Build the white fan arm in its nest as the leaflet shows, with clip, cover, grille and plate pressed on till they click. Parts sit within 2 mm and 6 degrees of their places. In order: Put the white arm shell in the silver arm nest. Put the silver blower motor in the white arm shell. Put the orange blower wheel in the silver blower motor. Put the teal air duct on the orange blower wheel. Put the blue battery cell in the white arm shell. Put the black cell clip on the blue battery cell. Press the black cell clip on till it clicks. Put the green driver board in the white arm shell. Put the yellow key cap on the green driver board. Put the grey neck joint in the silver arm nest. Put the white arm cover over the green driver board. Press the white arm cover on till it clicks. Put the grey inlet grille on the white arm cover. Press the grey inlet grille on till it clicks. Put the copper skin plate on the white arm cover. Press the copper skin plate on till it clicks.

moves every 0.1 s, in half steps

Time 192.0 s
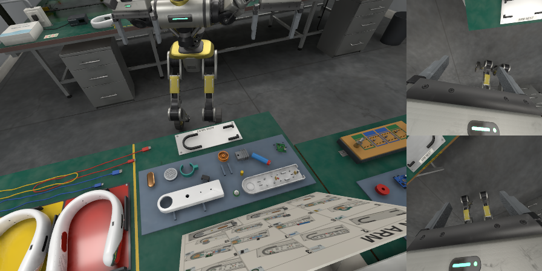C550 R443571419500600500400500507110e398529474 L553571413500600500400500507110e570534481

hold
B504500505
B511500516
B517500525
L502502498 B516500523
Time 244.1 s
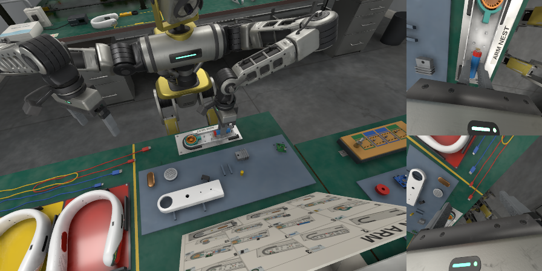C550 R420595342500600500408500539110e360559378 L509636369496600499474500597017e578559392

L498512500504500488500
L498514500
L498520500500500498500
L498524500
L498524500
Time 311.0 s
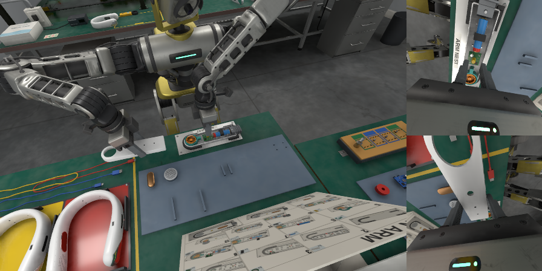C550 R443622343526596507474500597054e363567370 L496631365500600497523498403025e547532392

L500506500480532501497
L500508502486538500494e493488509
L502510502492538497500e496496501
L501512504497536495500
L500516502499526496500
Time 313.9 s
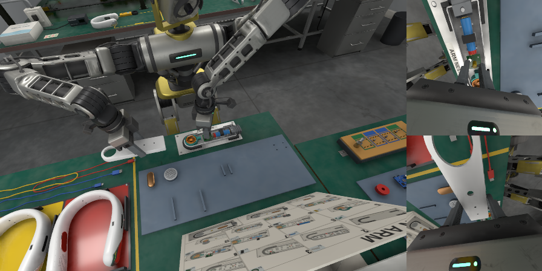C550 R443622343526596507474500597054e363567370 L496635365500600500484500401021e549537388

L500486500500490500500
L500472500500482500504
L500468500500478500500
L500472498500478500500
L500484500500486500500
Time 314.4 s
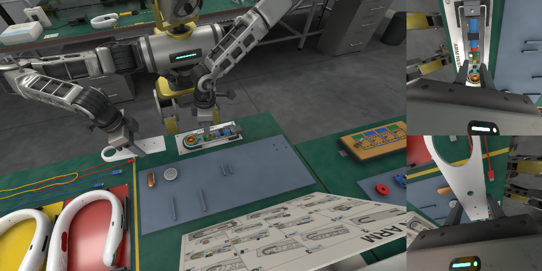C550 R443622343526596507474500597054e363567370 L496628365500600500501500400025e550533391

L500494500
hold
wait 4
L516498504
L535496507
L559494512e546492531
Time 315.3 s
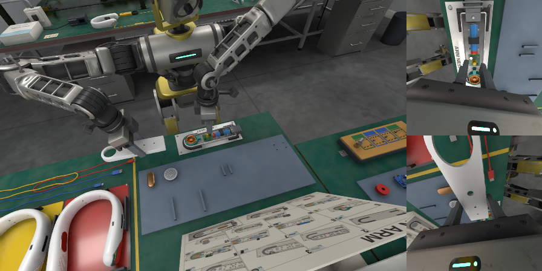C550 R443622343526596507474500597054e363567370 L499628366500600500501500400025e553533393

R502500500 L576492517e560492545
R516500504500500498500 L588490520e573496555
R533502507501500496500 L594490521
R555506514501500494500 L598490522
R572508518501500494500 L598490522e593538569
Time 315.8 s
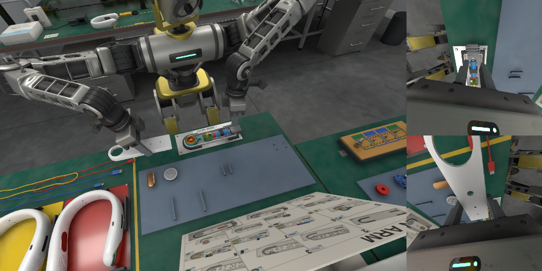C550 R449623344529595508474500597054e367565366 L523625372500600500501500400025e573533409

R586508522501500494500e557468451 L596490521e603566571
R594508523503500494500e570466447 L598492520e598584576
R594508523e578470448 L598490520e586592581
R594508523e584474451 L598490520e569596582
R594508523e591478456 L600490520e551590582
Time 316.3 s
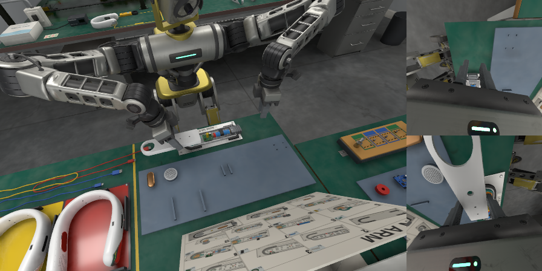C550 R474625351532594509474499596054e387557352 L549622378499600500501500400025e597555431

R594508523e594480463 L598490522e533574579
R592510523e595484469 L592490521
R590510523e594490477 L585490516
R582514519500500498500e587496484 L563492513
R570516518 L541494508
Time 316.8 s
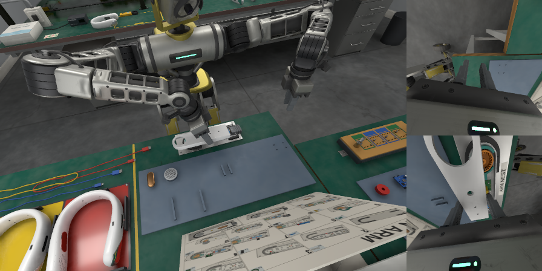C550 R499628357532594509474499597054e413553345 L572620383499600500501500400025e602571448

R551516513 L520496503
R531516508
R514510502
R504502501
hold
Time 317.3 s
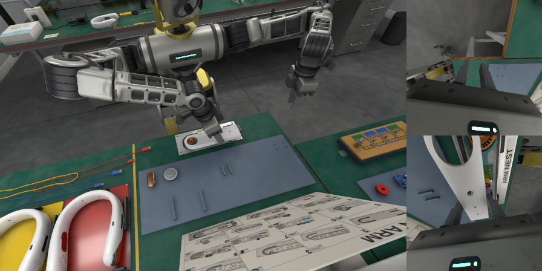C550 R507631359533594509474499597054e422554344 L574620383500600500501500400025e602572450

hold
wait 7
R496500514504500501500
R492502527506500501500
R489508533506500503500
R491514533
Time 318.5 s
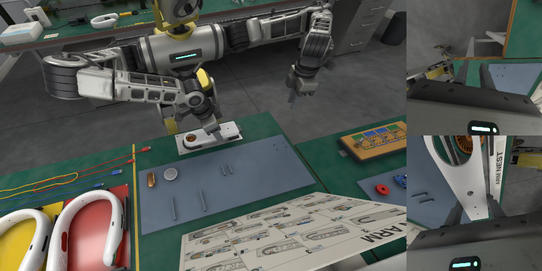C550 R505632364532594512474496596054e422554344 L574620383500600500501500400025e602572450

R493518523502500500500
R496516512
R499510504
hold
hold
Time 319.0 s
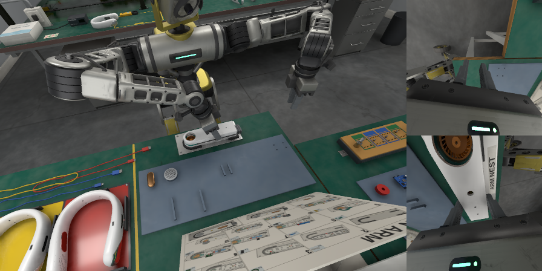C550 R504635367532594513474495596054e423555344 L574620383500600500501500400025e602572450

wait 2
R500502500
R500506500
R500508500
hold
R500502500
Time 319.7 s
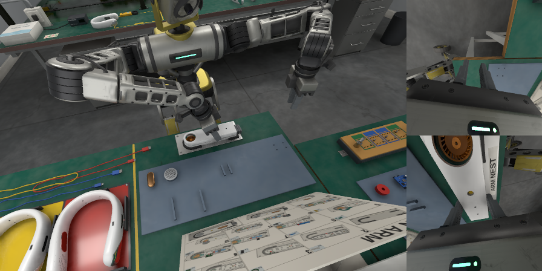C550 R504636367532594513474495596054e423556343 L574620383500600500501500400025e602572450

R500502502498500500500
R500502502496500499500
R500504500496500499500
R500506500496500499500
R500506500494500499500
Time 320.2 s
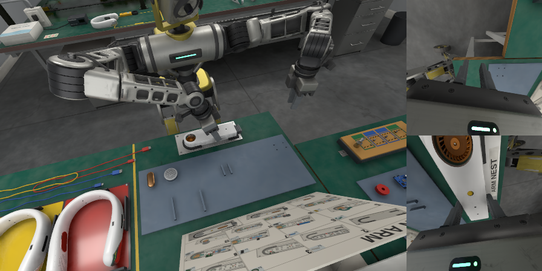C550 R504637368532594510474499597054e424555344 L574620383500600500501500400025e602572450

R500504500
hold
hold
R500502500500500500490
R500500500500500500510
hold
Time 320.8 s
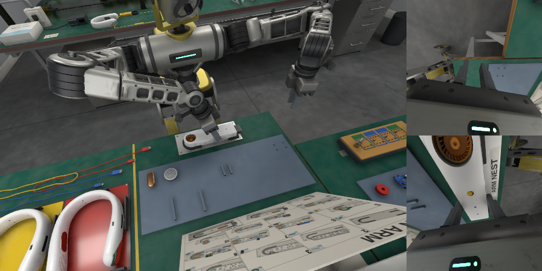C550 R504637368533594509474500597062e424554344 L574620383500600500501500400025e602572450

hold
hold
R500498500500500502500
R500494500496500514500
R500488498495500523500
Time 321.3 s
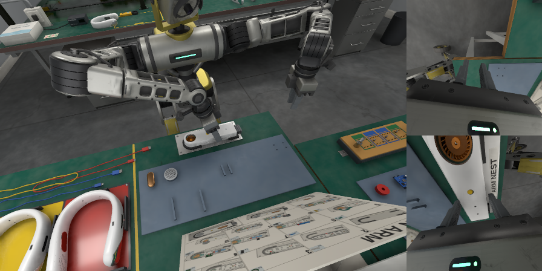C550 R504636368527596507474500597064e426553345 L574620383500600500501500400025e602572450

R500484500494500529500
R498484500492500529500
R498486500492500529500e554474522
R498490500492500527500
R498494500496500518500
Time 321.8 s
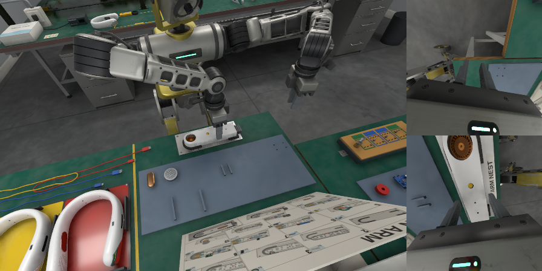C550 R504633367501600500474500597064e440547350 L574620383500600500501500400025e602571449

hold
L500500500
hold
R500502500500500500462
hold
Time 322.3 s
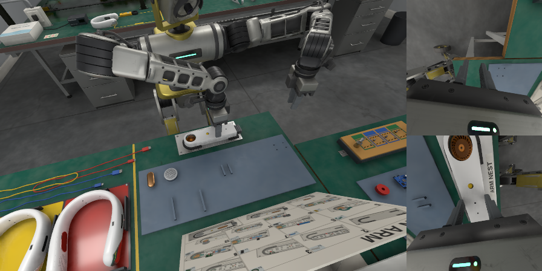C550 R504633367500600500474500597031e441547350 L575620383500600500501500400025e602571450

R500500500
hold
R500502500
R500510500
R500516500
R500518500
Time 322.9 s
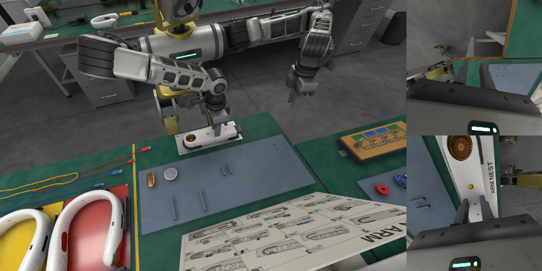C550 R504634367500600500474500597026e441548350 L574620383500600500501500400025e602571450

R500522500
R498528500
R500530502
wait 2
R498514500
R494496497502500500508
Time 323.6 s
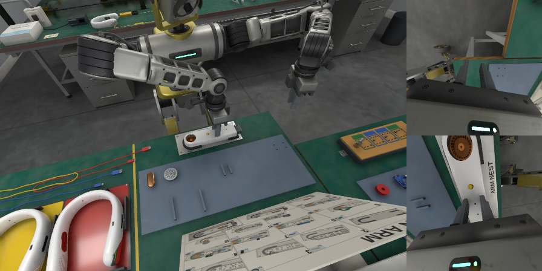C550 R504634367500600500474500597026e441548350 L574620384500600500501500400025e602571450

R473482474500500500500
R449470448500500500509
R432478434500500500500
R425492427500500500510
R424498425e416506496
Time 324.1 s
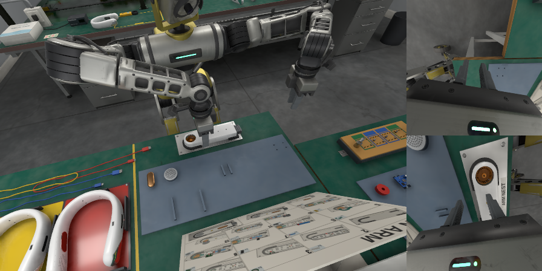C550 R490630354500600500474500597053e424548347 L575620383500600500501500400025e602571450

R424500423500500500509e419508501
R424500423
R424502425500500502508
R427506429
R436510437
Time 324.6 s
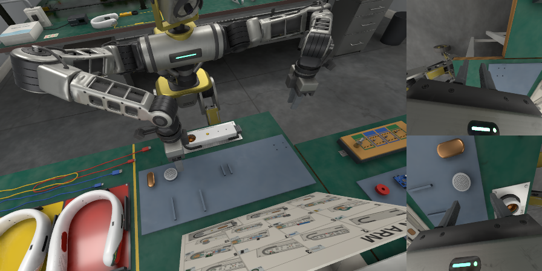C550 R472630335500600501474499597070e403552348 L574620383500600500501500400025e602571450

R457520458
R482526481
R497518495
hold
R500502500
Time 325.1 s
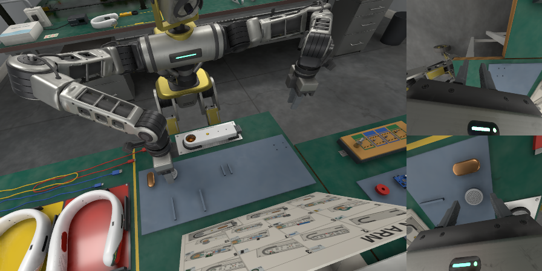C550 R464634327500600500474500597070e399555347 L575620383500600500501500400025e602571450

hold
hold
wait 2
R500510500500500500493
R500518498
R500522498500500500494e506504497
